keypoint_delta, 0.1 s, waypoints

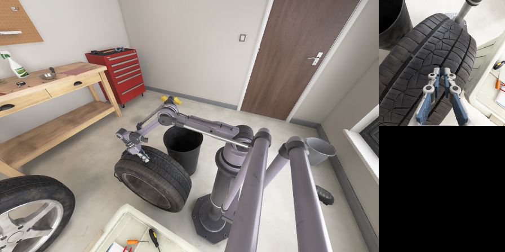R -289 715 506, 41 91 -8, 17 -16 -97, 8. Camera 1396, 0 64 76, 100 0 0

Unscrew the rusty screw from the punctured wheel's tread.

R497499490498500524510500518
